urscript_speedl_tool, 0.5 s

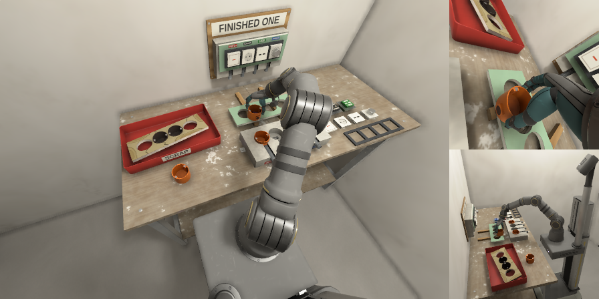R 143 563 619, 0 100 0, -82 0 58, 66, tips 13 0 105, 20 78 105, 6 79 105. Base. Camera 642, 0 82 57, 100 0 0

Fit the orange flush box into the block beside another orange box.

speedl(in_tool([0.000, 0.000, 0.000, 0.00, 0.00, 0.00]), a=5)
rq_move(116)
set_thumb([0.001, 0.033, 0.000])
set_index([-0.001, -0.017, 0.000])
set_middle([0.000, -0.016, -0.002])
set_base([0.000, 0.000, 0.000])
